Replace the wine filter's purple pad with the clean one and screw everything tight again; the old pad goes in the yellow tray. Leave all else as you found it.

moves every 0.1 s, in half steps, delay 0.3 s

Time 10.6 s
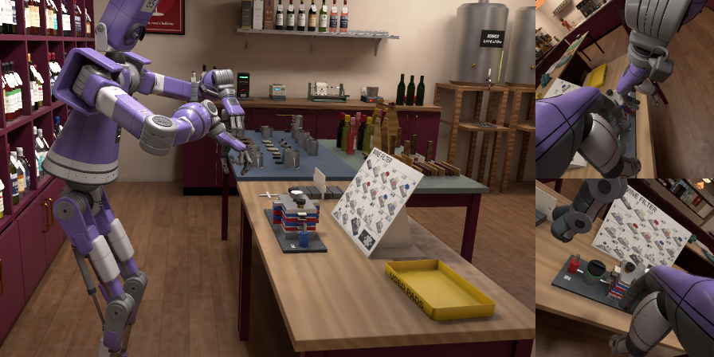C515 R475608679500600500600500491042t515519624i523576625m506575625r490540566e424568610 L468585712500600501451500587043t515482624i524424625m507424625r490460566e427556798

L486556494500536500500
L486558494500536500500
L488550495500532500500
L489540496500532500500
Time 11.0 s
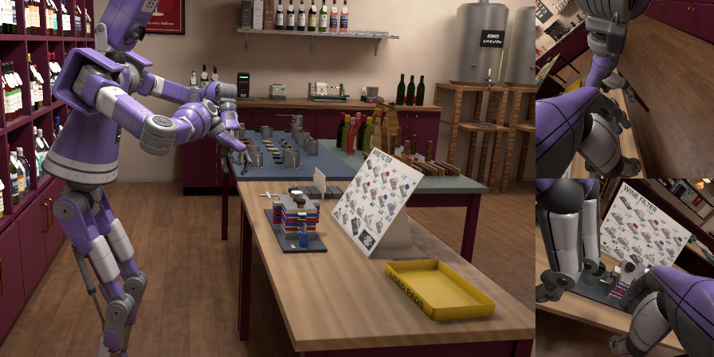C515 R475608679500600500600500491043t515518624i523576625m506576625r490540567e424568610 L465599711500600500479500598044t515483624i524424625m507424625r490460566e425563797

L493524499500554500500
L497510499500578500500
L502500499500590500500e545488442
L502498499500590500500
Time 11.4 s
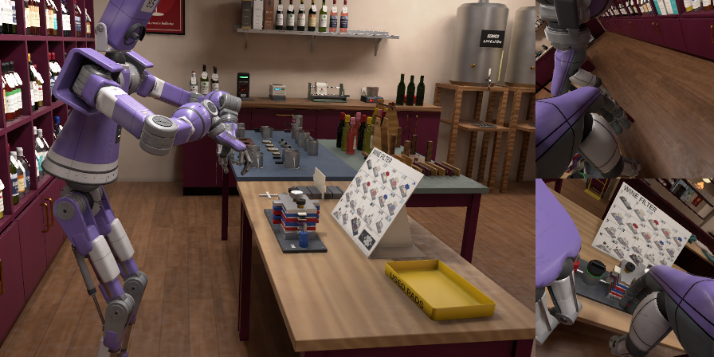C515 R475608679500600500600500491043t515518624i523576625m506576625r490540567e424568610 L462608710500600500508500600044t515483624i524424625m507424625r490460566e426567794

L500498500500592500500e545480430
L500500500502590499500
L502500499502590499500e539476427
L499500498500592500500e536466428
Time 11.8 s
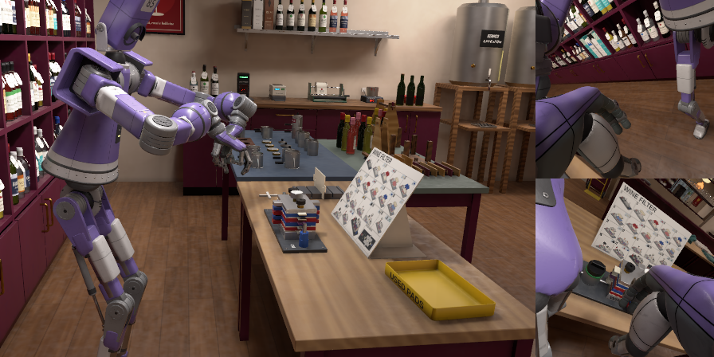C515 R475608679500600500600500491043t515518624i523576625m506576625r490540567e424568610 L462608710500600499568501573044t515483624i524424625m507424625r490460566e435564781

L499500498500592500500e534448434
L502498499502584499500e527438442
L503500501502552499500
hold
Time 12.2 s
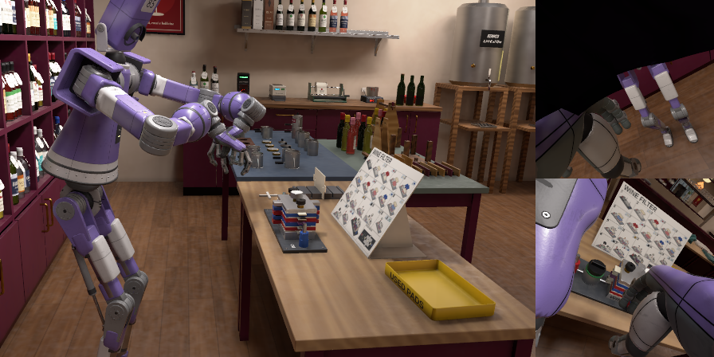C515 R475608679500600500600500491043t515518624i523576625m506576625r490540567e424568610 L462608710500600499599501514044t515483624i524424625m507424625r490460566e443557766

hold
hold
hold
B507500497
